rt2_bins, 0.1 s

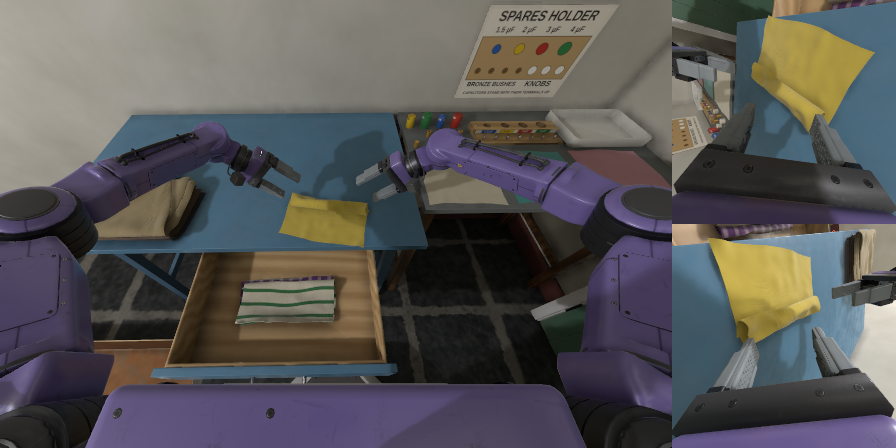R 597 -93 895, 2 76 -65, 9 65 76, 70. L 608 136 896, -5 -76 -65, -3 65 -76, 73. Base. Head 0 55. Camera 122 0 1399, 57 0 -82, 0 -100 0

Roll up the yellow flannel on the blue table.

0 128 128 127 131 138 121 60 128 128 127 126 138 134 57 128 128 128 128 128
